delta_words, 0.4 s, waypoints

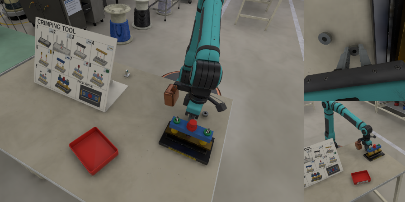R 175 549 423, 0 100 0, -43 0 -90, 23. Base. Camera 564, 2 73 69, 100 -3 0

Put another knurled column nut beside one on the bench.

R right 0 tipaway 0 open 13 B500500500
